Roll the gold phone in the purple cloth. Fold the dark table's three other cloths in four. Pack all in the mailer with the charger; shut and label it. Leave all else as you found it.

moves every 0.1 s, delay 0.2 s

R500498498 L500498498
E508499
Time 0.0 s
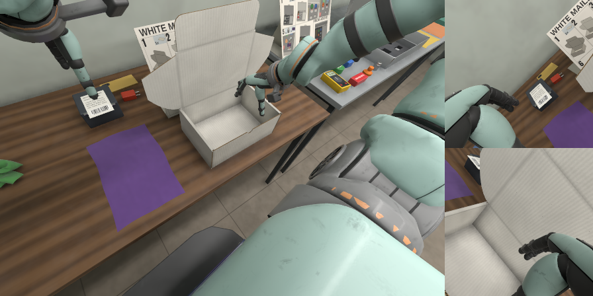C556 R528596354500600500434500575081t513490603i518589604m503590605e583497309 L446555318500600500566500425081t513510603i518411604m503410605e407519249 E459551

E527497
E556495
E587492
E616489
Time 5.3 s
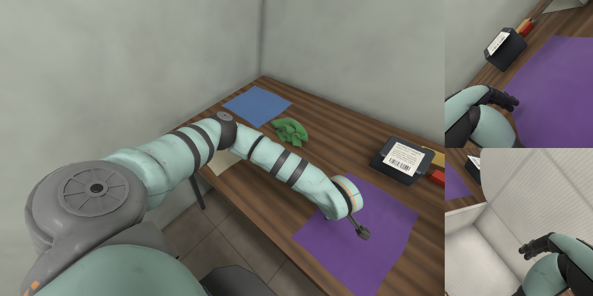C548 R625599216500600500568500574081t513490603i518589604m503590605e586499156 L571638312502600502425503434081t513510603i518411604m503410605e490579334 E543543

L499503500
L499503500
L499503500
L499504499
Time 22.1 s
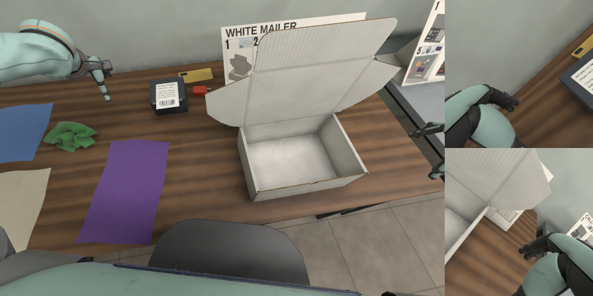C561 R609595297500600500509500600081t513490603i518589604m503590605e614495226 L417597352500600500530500405081t512511603i518411604m503411605e375536276 E506554

B503498496
B502499497
hold
hold
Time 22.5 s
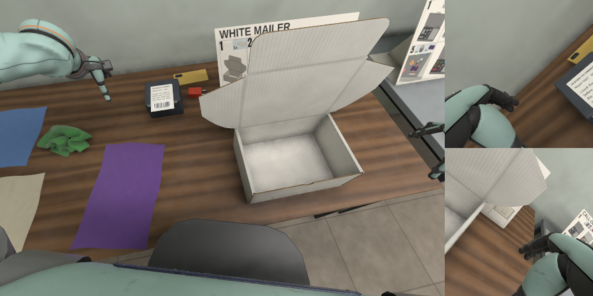C561 R609595297500600500509500600081t513490603i518589604m503590605e613495226 L417597352500600500530500405081t512511603i518411604m503411605e375536276 E506554

hold
hold
hold
hold
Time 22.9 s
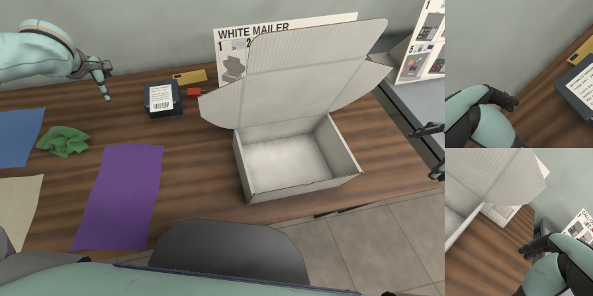C561 R609594297500600500509500600081t513490603i518589604m503590605e614495226 L418597352500600500530500405081t512511603i518411604m503411605e375536276 E506554

hold
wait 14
L499498499
L497498498 B500500498
L496499497500499500500 B500499496
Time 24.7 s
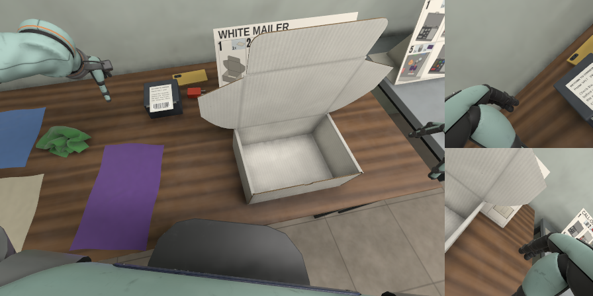C561 R609594297500600500509500600081t513490603i518589604m503590605e614495226 L418597352500600500530500405081t512511603i518411604m503411605e375536275 E506554

L494499496 B499499494
L493498495500499500500 B499499493
L491498494500498500500 B499499492
L489499494500497500500 B499498490
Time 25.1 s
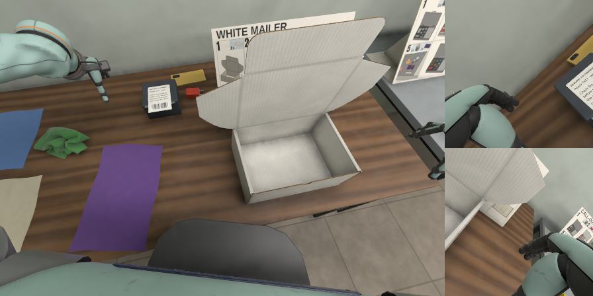C561 R609595297500600500509500600081t513490603i518589604m503590605e614495226 L415597351500600500531500405081t512511603i518411604m503411605e375535273 E506554

L488499494500497500500 B499498488
L486498493500498500500 B499498487
L484498491500497500500 B498498486
L483498490500497500500 B498498484
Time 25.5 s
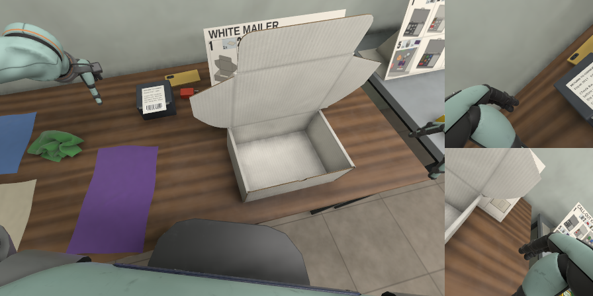C561 R609595297500600500509500600081t513490603i518589604m503590605e614495226 L409597349501600500535500406081t512511603i518411604m503411605e373533269 E506554

L482498489500497500500 B498498482
L481499489500496500500 B498497481
L480499489500496500500 B498497481
L480499487500496500500 B498497480
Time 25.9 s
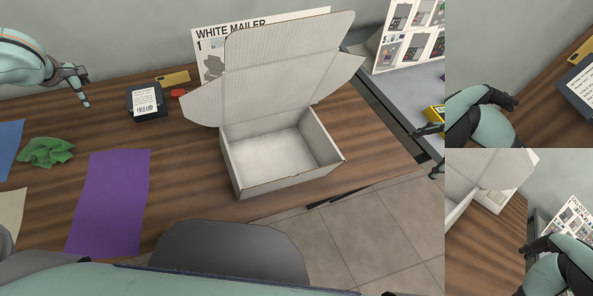C561 R609594297500600500509500600081t513490603i518589604m503590605e614495225 L402597345501600500539500408081t512511603i518411604m503411605e372530264 E506554

L479498486500495500500 B498497479
L479498486500495501500 B498496478
L478499485500496501500 B498496478
L478498484500496500500 B498497477
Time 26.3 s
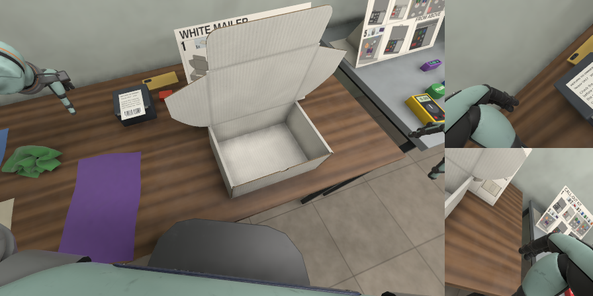C561 R609594297500600500509500600081t513490603i518589604m503590605e614495225 L393597340501600500546500411081t512511603i518411604m503411605e371526257 E506554

L478498483500495500500 B498497476
L477499483500495500500 B497496476
L477499482500495500500 B497496477
L479498481500495500500 B498497476
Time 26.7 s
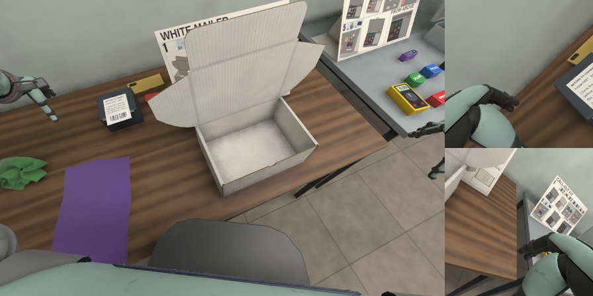C561 R609594297500600500509500600081t513490603i518589604m503590605e614495225 L383597333500600501552500414081t512511603i518411604m503411605e372521249 E506554

L479498481500495500500 B498497476
L479499482500495500500 B498496476
L479499482500495500500 B497496477
L481498481500496500500 B497497478
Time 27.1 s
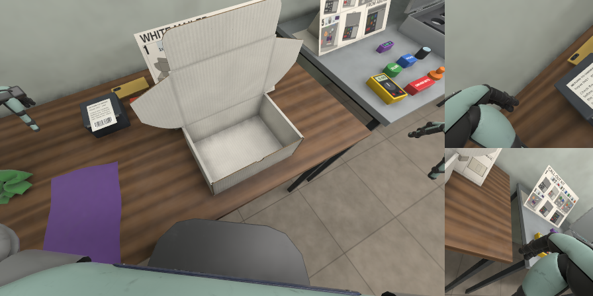C561 R609594297500600500509500600081t513490603i518589604m503590605e614495225 L373597325501600501558500419081t512511603i518411604m503411605e373516243 E506554

L482498480500496500500 B498497478
L482499481500495500500 B498497478
L483499483499496501500e503496489 B498497479
L484499483499496501500 B498497480
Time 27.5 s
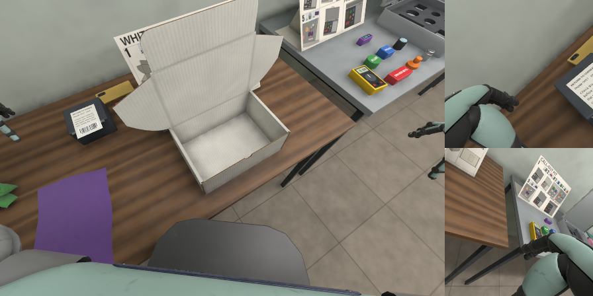C561 R609594298500600500509500600081t513490603i518589604m503590605e614495226 L365597317501600501563500423081t512511603i518411604m503411605e375512237 E506554

L485498484500496500500 B498497481
L486498483500496500500 B498497483
L488498484500497500500 B498497484
L489499486500497500500 B499498485
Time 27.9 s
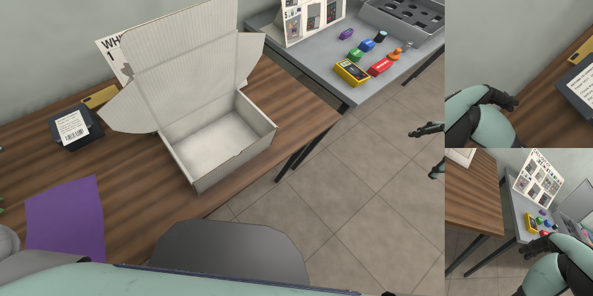C561 R609594297500600500509500600081t513490603i518589604m503590605e614495226 L358597310500600500568500427081t512511603i518411604m503411605e377509232 E506554

L489499487500497500500 B499498486
L490499489500498500500 B499498487
L492498489500498500500 B499498489
L494498490500498500500 B499499491
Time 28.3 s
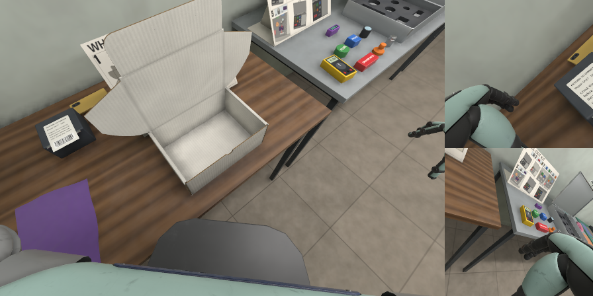C561 R609594297500600500509500600081t513490603i518589604m503590605e614495226 L353597304500600501571500430081t512511603i518411604m503411605e378507230 E506554

L495498492500498500500 B499499492
L496499494 B499499494
L497499495500499500500 B499499496
B500500497
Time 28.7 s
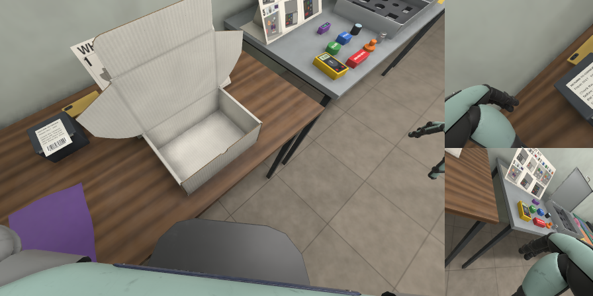C561 R609594297500600500509500600081t513490603i518589604m503590605e614495227 L350597301500600501573500432081t512511603i518411604m503411605e379506228 E506554

L499498498
hold
hold
L501498499
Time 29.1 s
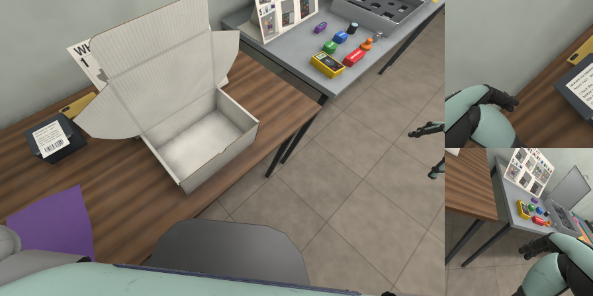C561 R609594297500600500509500600081t513490603i518589604m503590605e614495227 L349597300500600500574500432081t512511603i518411604m503411605e379506228 E506554

hold
hold
hold
L501498506
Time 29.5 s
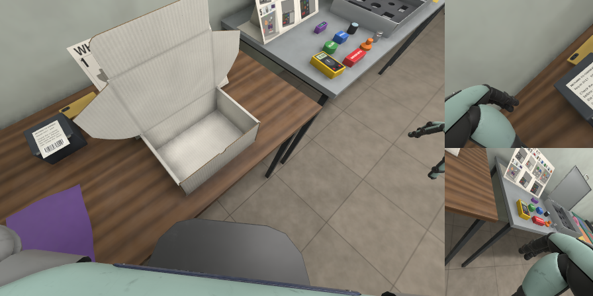C561 R609594297500600500509500600081t513490603i518589604m503590605e614495227 L350597300500600500574500432081t512511603i518411604m503411605e379506228 E506554

L502499516
L504500528
L505500539500501500500
L506501544
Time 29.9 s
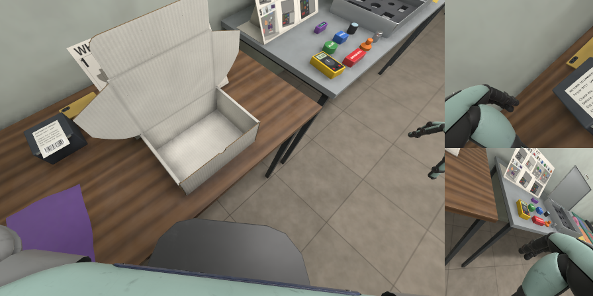C561 R609594298500600500509500600081t513490603i518589604m503590605e614495227 L350597307500600500574500432081t512511603i518411604m503411605e377509233 E506554

L506502544
L507503543501501501500
L507504541501502501500
L506504539
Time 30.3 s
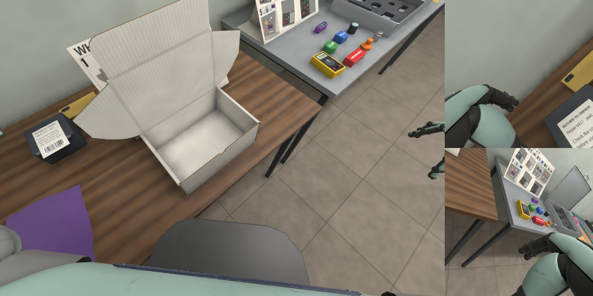C561 R609594297500600500509500600081t513490603i518589604m503590605e614495226 L353599327501600500573499431081t512511603i518411604m503411605e372518245 E506554

L506505538
L506507537500501501500
L506508535
L505509533501501500500
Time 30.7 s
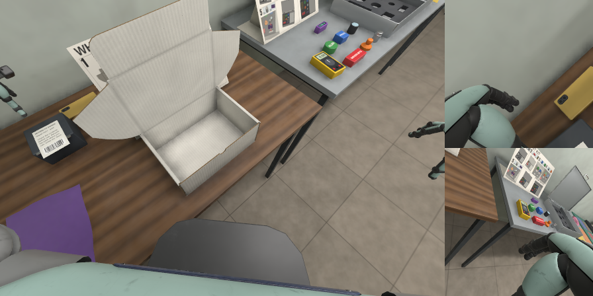C561 R609594297500600500509500600081t513490603i518589604m503590605e614495226 L356602344500600499571499430081t512511603i518411604m503411605e370530259 E506554

L505511532
L505517530e509523529
L505525527e512522531
L505530525e514525529
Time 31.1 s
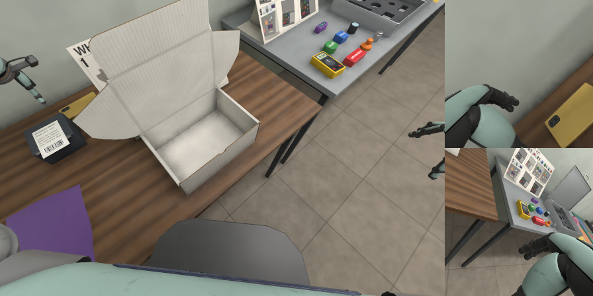C561 R609594297500600500509500600081t513490603i518589604m503590605e614495226 L358608359501600499571499430081t512510603i518411604m503411605e373540271 E506554

L504531522
L503525515
L502516509
L500506503
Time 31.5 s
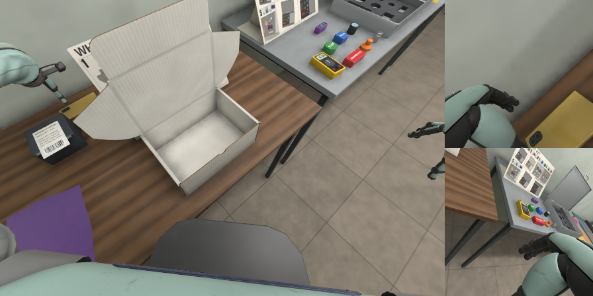C561 R609595297500600500509500600081t513490603i518589604m503590605e614495226 L360622369501600499571499430081t512510603i518411604m503411605e379551282 E506554

L500500500
hold
hold
L502510501500501501500t500497501i500502501m500503500
L504523502t500494502m500502500
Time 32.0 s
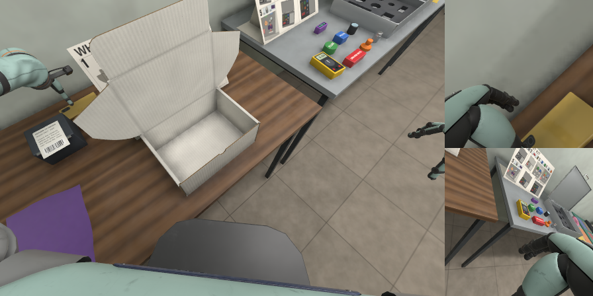C561 R609595297500600500509500600081t513490603i518589604m503590605e614495226 L360624370500600500571500429081t512510603i518411604m503411605e380553284 E506554

L504527502t500485504i500508503m500505501
L503525502t500498501i500502501m500501501
L502514501501501500500t500503499m500501500
L501503499
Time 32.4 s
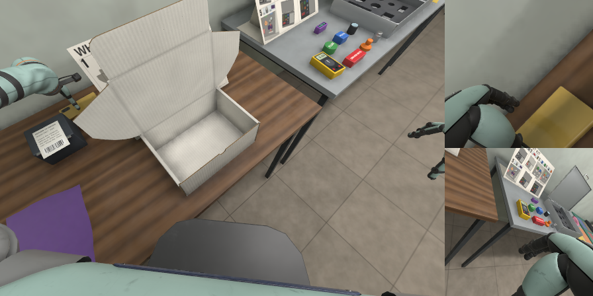C561 R609595297500600500509500600081t513490603i518589604m503590605e614495226 L361634371500600500570500429075t512502606i518416606m503414605e383560287 E506554

hold
hold
hold
L500500499
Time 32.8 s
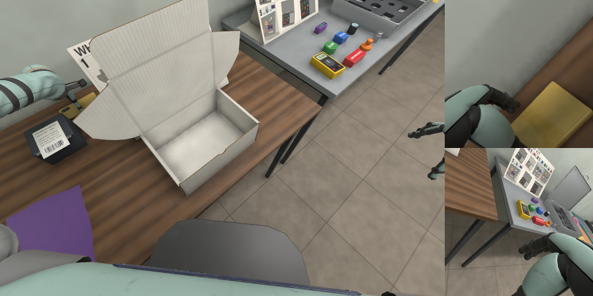C561 R609595297500600500509500600081t513490603i518589604m503590605e614495226 L361637371500600501570501428080t512507604i518415605m503414605e384561287 E506554

L500502499
L501503499
L501503499
L501503499
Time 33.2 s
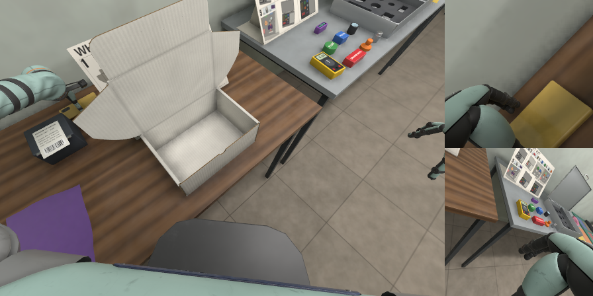C561 R609595297500600500509500600081t513490603i518589604m503590605e614495226 L361638371500600500570500428081t512508604i518415605m503414605e384562287 E506554

L501502499
L500502499
L500504499
L500498499
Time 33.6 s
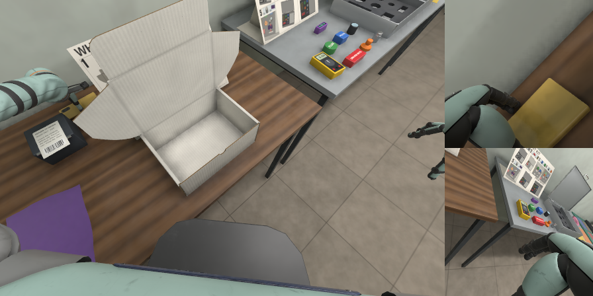C561 R609595297500600500509500600081t513490603i518589604m503590605e614495226 L361639372500600501570501428081t512508604i518415605m503414605e385563288 E506554

L500498499
hold
hold
hold
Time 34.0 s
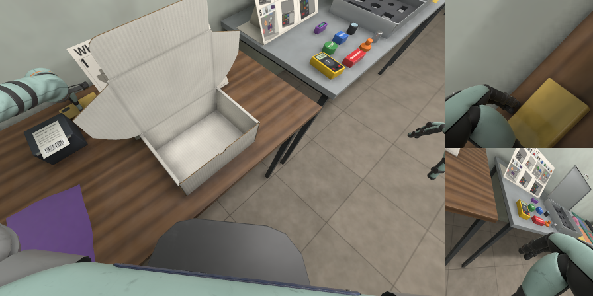C561 R609595297500600500509500600081t513490603i518589604m503590605e614495226 L361639372499600501570501428081t512508604i518414605m503414605e385562288 E506554

Lm500499501
Lt500494501i500503500m500504501
Lt500489501i500508500m500510500
Lt500488501i500511500m500511500
Lt500494500i500509500m500511500
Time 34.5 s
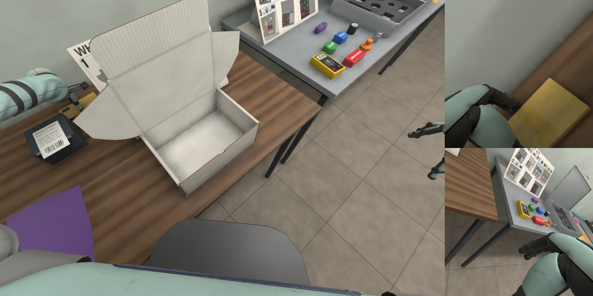C561 R609595297500600500509500600081t513490603i518589604m503590605e614495226 L361639372499600501570501428077t512505605i518417606m503415606e384562288 E506554

Lt500496501i500501501m500499501
Lt501484501i499507501m500501500
Lt502472499i499514501m500504500
Li499516501m500505500
